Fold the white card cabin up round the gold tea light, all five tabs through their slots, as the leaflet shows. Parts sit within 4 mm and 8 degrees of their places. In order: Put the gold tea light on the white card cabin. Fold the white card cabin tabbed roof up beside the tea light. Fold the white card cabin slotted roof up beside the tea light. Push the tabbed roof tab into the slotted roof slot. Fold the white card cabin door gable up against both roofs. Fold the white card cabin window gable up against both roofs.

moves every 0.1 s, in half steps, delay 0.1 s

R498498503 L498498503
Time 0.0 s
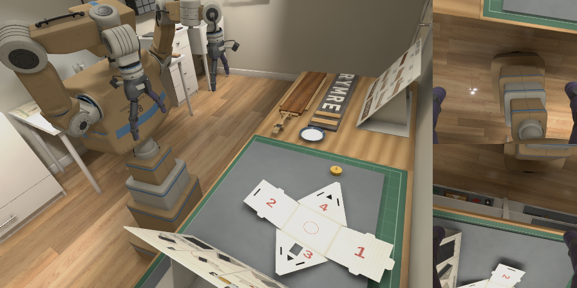C537 R437591407500600500539500592126t500426646i500574647e380525401 L492595478500600500461500408126t500575646i500426647e448536520

R498492503e510500497 L498494503e500494503
R498480503e517494490 L498480503e499476512
R498466503e518478488 L498464503e497458515
R498452503e511464498 L498452503e498456506
R498442503e506454512 L498442503e497460493
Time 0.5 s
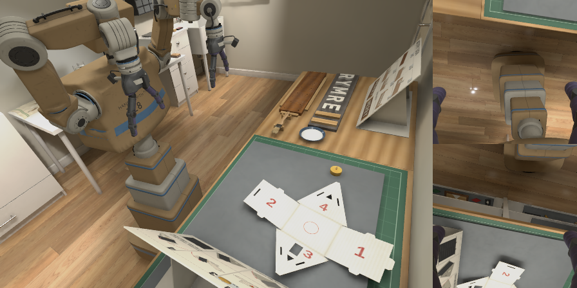C537 R437584407500600500539500592126t500426646i500574647e382521399 L492589478500600500461500408126t500575646i500426647e447528523

R498446503e506454512 L498446503e501464488
R500452503e505456506 L498452503e503464490
R500452503e507456505 L499452504e503464490
R498452503e505456503 L498454503e503464492
R498454503e504458501 L499454502500500500500e502462494
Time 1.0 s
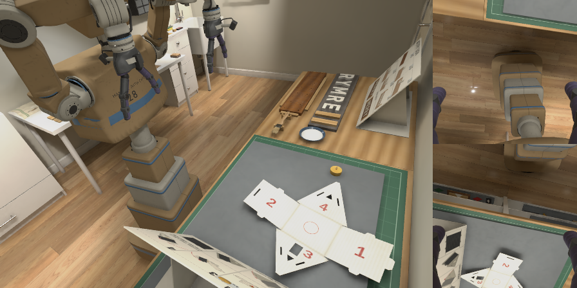C537 R437571407500600500539500592126t500426646i500574647e382508401 L492575478500600500461500408126t500575646i500426647e447517521

R498460503e505460496 L498460503e503462495
R498468503e504466491 L498470503e507464500
hold
hold
hold
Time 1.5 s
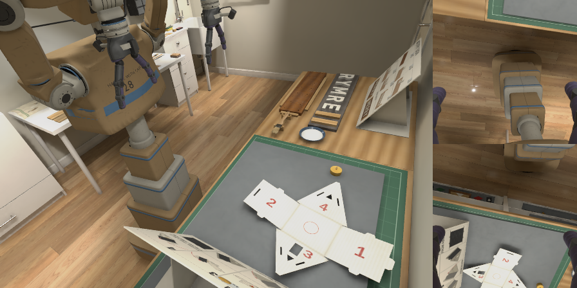C537 R437565407500600500539500592126t500426646i500574647e382501399 L492570478500600500461500408126t500575646i500426647e447510521

hold
R498496503
hold
B503501499
B508503496
B515505493
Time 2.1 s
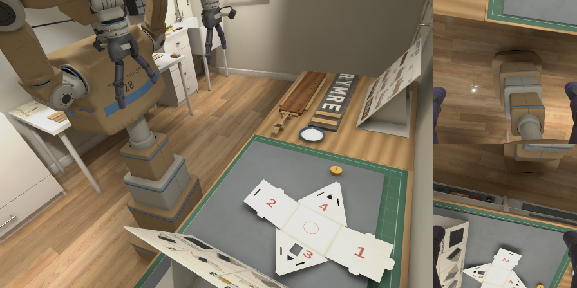C537 R438565407500600500539500592126t500426646i500574647e383501400 L493569477500600500461500408126t500575646i500426647e449510521

B522507491
B527509489
B532511487
B537512485
B540512483
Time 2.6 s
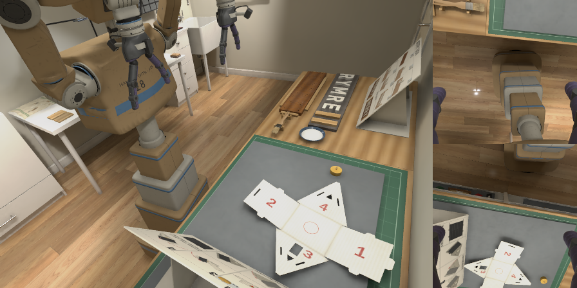C537 R450565403500600500543500590126t500426646i500574647e395501398 L509570471500600500457500410126t500575646i500426647e466510516

B543513482
B544514482
B544514482
B542514482
B541513482
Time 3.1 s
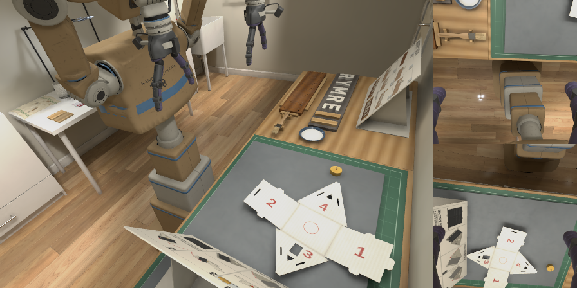C537 R468565396500600500549500587126t500426646i500574647e412501395 L531570460500600500451500413126t500575646i500426647e491510508

B538512484
B534511486
B529510488
B524508490
B518506492
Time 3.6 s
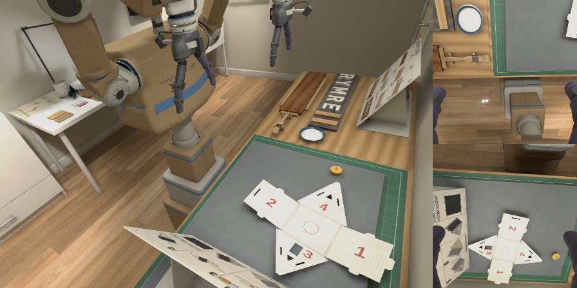C537 R481565390500600500554500584126t500426646i500574647e425501392 L547570451500600500446500416126t500575646i500426647e509510501

B512504495
hold
hold
hold
hold
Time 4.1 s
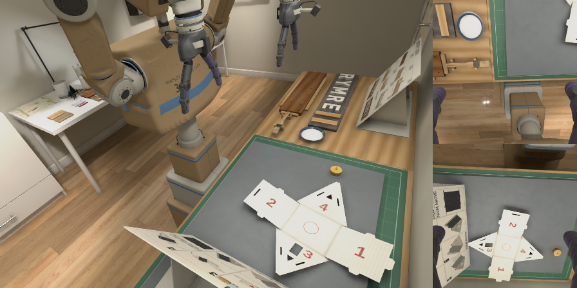C537 R483565389500600500554500584126t500426646i500574647e427501391 L549569449500600500446500416126t500575646i500426647e513510500

hold
hold
hold
hold
L501508508495488507500t500496500i500505500
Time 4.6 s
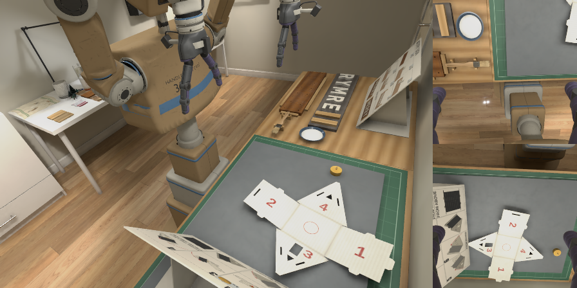C537 R483565389500600500554500584126t500426646i500574647e428501391 L550570449500600500446500416126t500575646i500426647e513510500

L508518513492476511500t500488500i500512500
L513528519490466517500t500488500i500512500
L514534525489458522500t500490500i500511500
L514536529491454523500t500493500i500511500
L510536531492454521500t500495500i500511500
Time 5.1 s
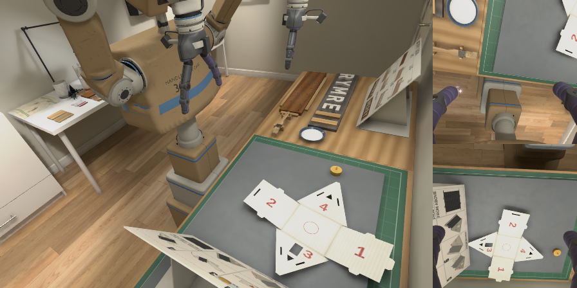C537 R483565389500600500554500584126t500426646i500574647e428501391 L553577453485598490476486404100t500559646i500443647e528513510

L507538532494452523500t500495500i500511500
L507538532497452522500t500494500i500511500
L505538528498452523500t500493500i500511500
L503538524499450522500t500492500i500510500e549542555
L501536520499452522500t500492500i500505500
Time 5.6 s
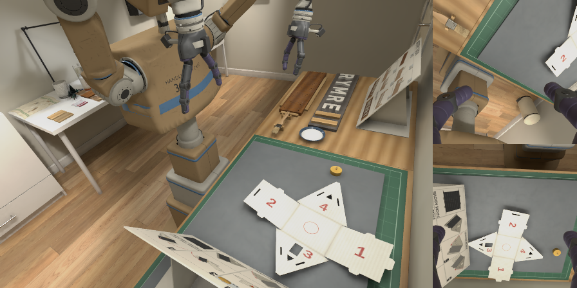C537 R483565389500600500554500584126t500426646i500574647e427501391 L555588460473594477524483404073t500549646i500459647e546523527

L498534516498454520500t500492500i500504500
L499532512498452520500t500492500
L499530509498450520500t500502499i500504499
L497524508497452522500t500493499i500515497
L497520505497452522500t500497500i500504500
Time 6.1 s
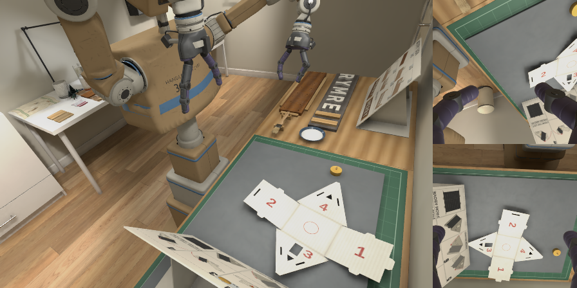C537 R483565390500600500554500584126t500426646i500574647e428501391 L555597462469587462565490425058t500542646i500467646e555536541

L496520502497452522500t500489499i500509499
L495518497495452524500t500499500i500492501
L496514495496452527500t500501500
L498512496496454527500
L499510494496456527500
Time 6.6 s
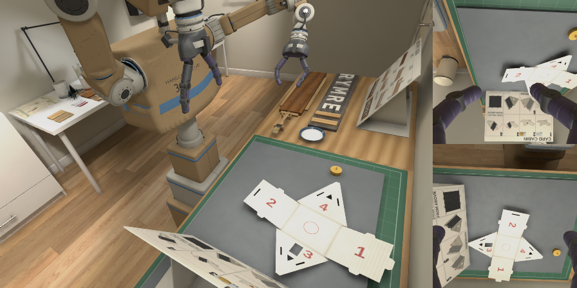C537 R483565390500600500554500584126t500426646i500574647e428501391 L555602461470579446591507460055t500537646i500464646e558549552

L497508493495456528500
L499508492494456530500
L499510492495456531500
L500510490495460531500
L498510489496460534500
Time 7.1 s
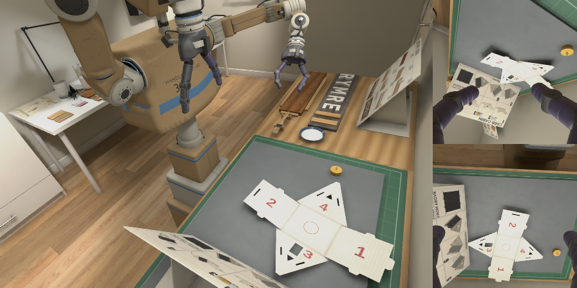C537 R483565390500600500554500584126t500426646i500574647e428501391 L555605459474569432595532497057t500537646i500463646e558558560

L501510488496460534500
L502512487497460535500
L505512486497460535500
L505516486497460535500
L505516486497462535500
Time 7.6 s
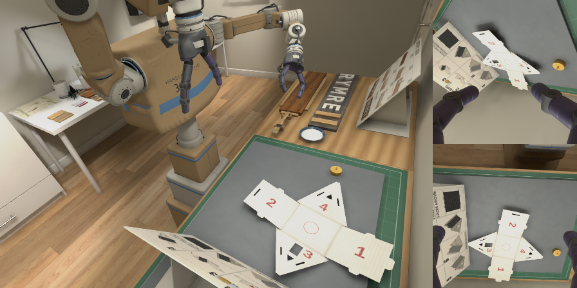C537 R483565390500600500554500584126t500426646i500574647e428501391 L557608455481560422575560528057t500537646i500463646e557566564

L505518486499462536500
L505520486499464536500
L506522485501464537500
L507524483499462539500
L508526481499460539500e500520493
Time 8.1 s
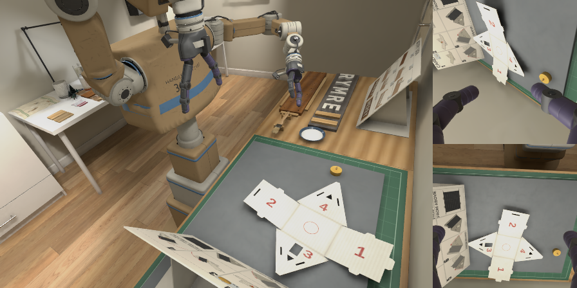C537 R483565390500600500554500584126t500426646i500574647e428501391 L560614451488555417537580548057t500537646i500463646e557573563

L508526481499462536500
L507524483499464536500
L506524482498464538500
L509524480498462538500
L511522478496462537500
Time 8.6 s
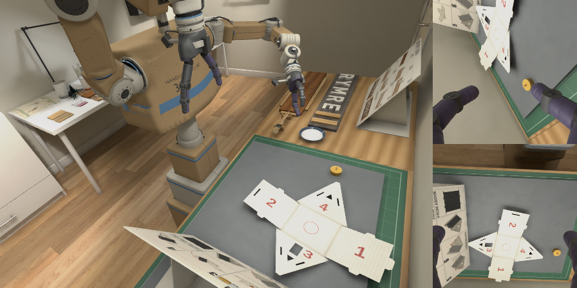C537 R483565390500600500554500584126t500426646i500574647e428501391 L563622445499552414489585552057t500537646i500463646e557579561

L511520478496462537500
L509520477496462537500
L509520477495464535500
L513520475492462536500
L515520472491462537500
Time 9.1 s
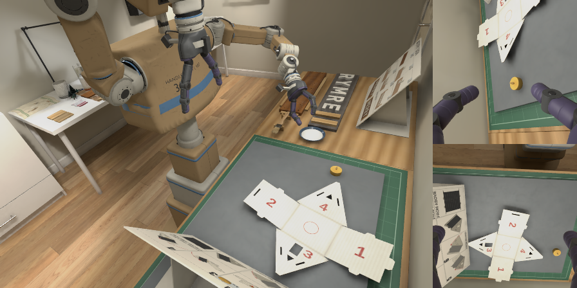C537 R483565390500600500554500584126t500426646i500574647e428501391 L567628439511550414446575537057t500537646i500463646e556587555

L515518472489462536500
L516518470490462535500e497526466
L516518470490462535500
L518520468487462535500
L517526466487462535500
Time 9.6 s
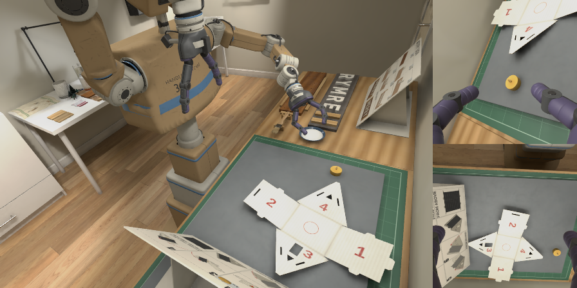C537 R483565390500600500554500584126t500426646i500574647e428501391 L572634431524548415416553506057t500537646i500463646e555595547

L518526464487462535500
L517530466487462532500
L517534466487462532500
L514540466488460534500
L512542469490462532500e474530447
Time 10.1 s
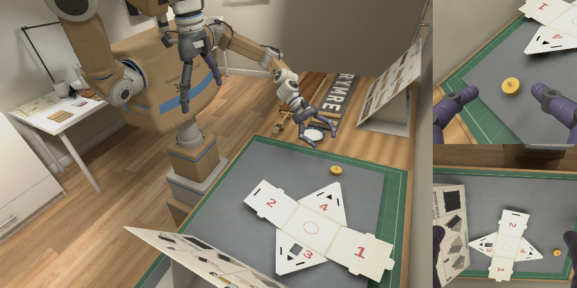C537 R483565390500600500554500584126t500426646i500574647e428501391 L578643421538549421407523470057t500537646i500463646e549605534

L507542473489464529500e473526449
L502538480491470526500e472526456
L498532486493476520500e471526465
L497522490496484512500e477520474
L498510496498492506500
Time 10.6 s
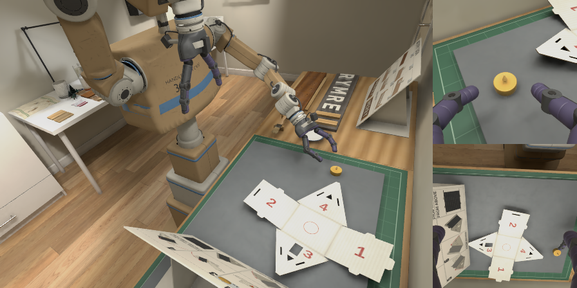C537 R483565389500600500554500584126t500426646i500574647e428501391 L579654416546553428415501447057t500537646i500463646e542612525

hold
hold
L498498503
L499500502
L507512490
L515524479
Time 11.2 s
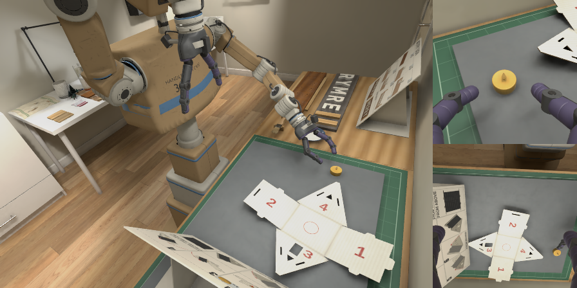C537 R483565389500600500554500584126t500426646i500574647e428501391 L579655415546553428416500446057t500537646i500463646e541612523

L520530472501498498500
L517532473
L515528476
L513522482
L506512492
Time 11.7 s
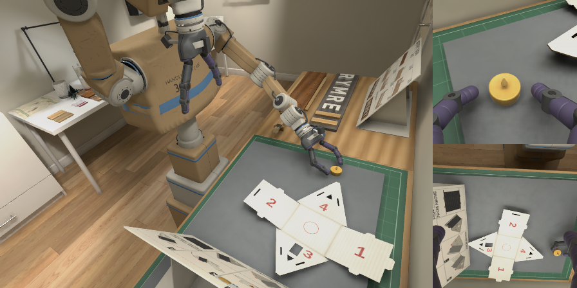C537 R483565389500600500554500584126t500426646i500574647e428501391 L584663408547553429416501445057t500537646i500463646e537612511

hold
L499496502
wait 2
L498496503
hold
Lt500488500i500512500
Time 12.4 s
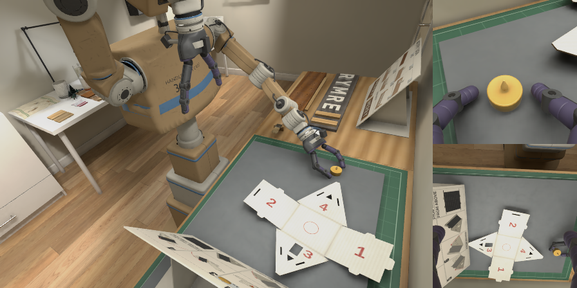C537 R483565389500600500554500584126t500426646i500574647e428501391 L585665407547553429416501445057t500537646i500463646e536611510

hold
Lt500488500i500512500
Lt500498500i500503500
Lt500495499i500507498
Lt500492497i500512496
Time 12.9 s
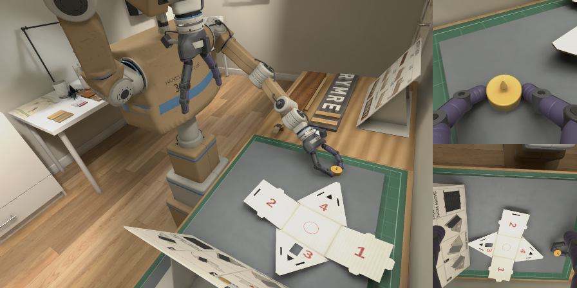C537 R483565389500600500554500584126t500426646i500574647e428501391 L585665407547553429416501445035t500526646i500474647e536611510

Li500513496
Lt500491498i500513497
hold
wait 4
L498494503
hold
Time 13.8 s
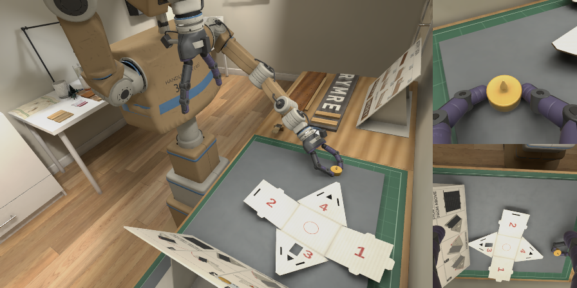C537 R483565389500600500554500584126t500426646i500574647e428501391 L585665407547553429416501445032t500524646i500475646e536611510

hold
hold
L494480505
L487460511
L480446518e525492535
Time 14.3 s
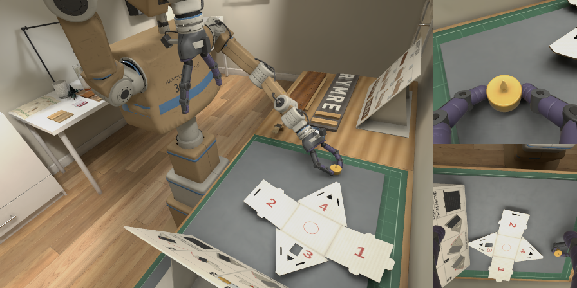C537 R483565389500600500554500584126t500426646i500574647e427501391 L584661408547553429416501445032t500524646i500475646e538612513

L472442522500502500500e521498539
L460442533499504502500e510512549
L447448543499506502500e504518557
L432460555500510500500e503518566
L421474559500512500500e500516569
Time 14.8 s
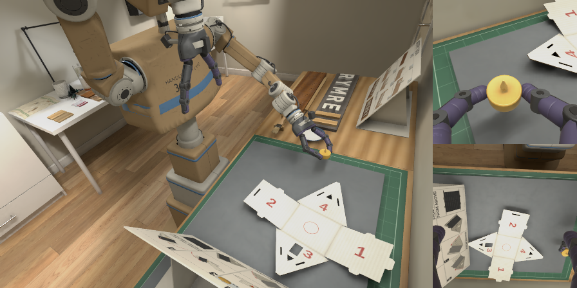C537 R483565389500600500554500584126t500426646i500574647e427501391 L572648417543553427414500449032t500524646i500475646e541614528

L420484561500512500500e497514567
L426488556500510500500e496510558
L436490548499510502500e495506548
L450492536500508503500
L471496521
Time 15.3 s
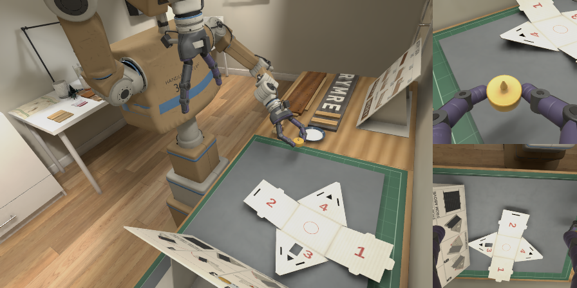C537 R483565390500600500554500584126t500426646i500574647e428501391 L554644431536553424410500457028t500523646i500477646e540617543

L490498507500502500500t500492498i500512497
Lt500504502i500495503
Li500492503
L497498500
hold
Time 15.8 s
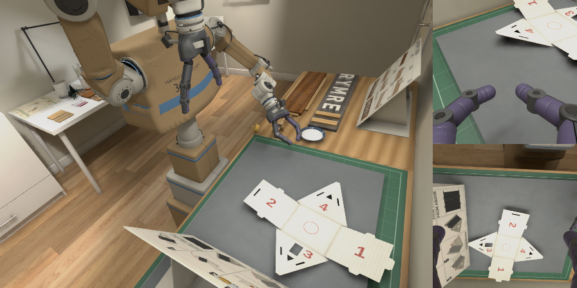C537 R483565389500600500554500584126t500426646i500574647e428501391 L553645432536553423410500457024t500521646i500480646e540617544

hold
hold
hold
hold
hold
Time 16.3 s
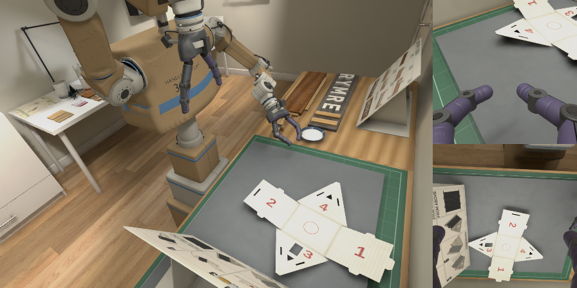C537 R483565389500600500554500584126t500426646i500574647e428501391 L553645432536553423409500457025t500521646i500479646e540617544

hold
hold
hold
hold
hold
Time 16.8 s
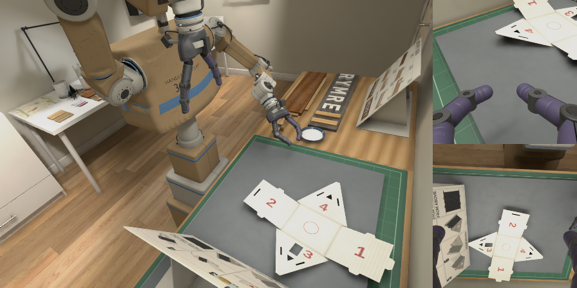C537 R483565389500600500554500584126t500426646i500574647e428501391 L553645432536553423409500457025t500521646i500479646e540617544

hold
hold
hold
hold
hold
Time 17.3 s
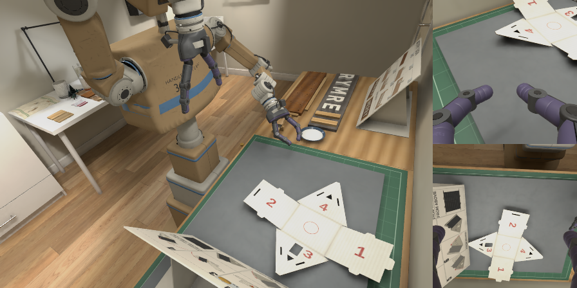C537 R483565389500600500554500584126t500426646i500574647e428501391 L553645432536553423409500457025t500521646i500479646e540617544

hold
hold
B497500500
B489500500
B479500500
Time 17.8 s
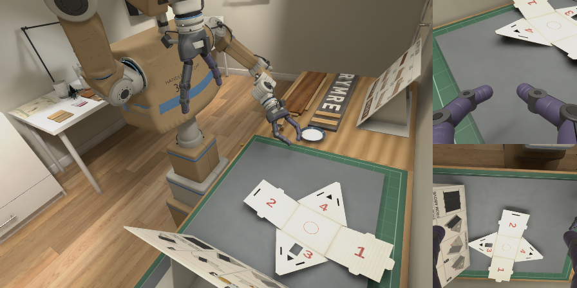C537 R482565390500600500554500584126t500426646i500574647e426501392 L552645432536553423409499457025t500521646i500479646e538617545

L494494505 B469500500
B460500500
B451500500
B444500500
B438500500
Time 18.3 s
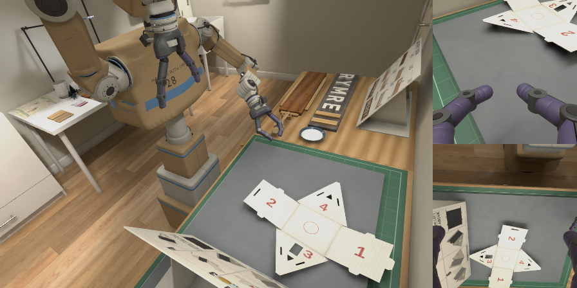C537 R463565403500600500554500584126t500426646i500574647e407501404 L533645445536553423409500457025t500521646i500479646e519617557

B434501501
B430501501
B430500500
B431500500
B431500500
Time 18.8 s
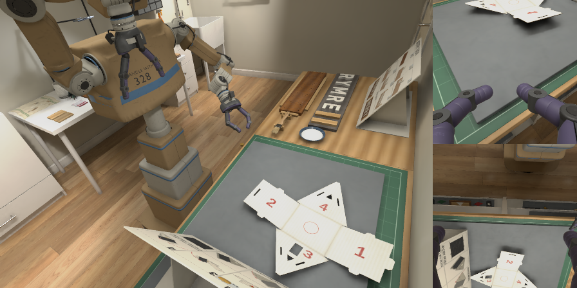C537 R433565423500600500554500584126t500426646i500574647e377501424 L503645465536553423410500457025t500521646i500479646e489617577

B436500500
B442500500
B449500500
B457500500
B464500500
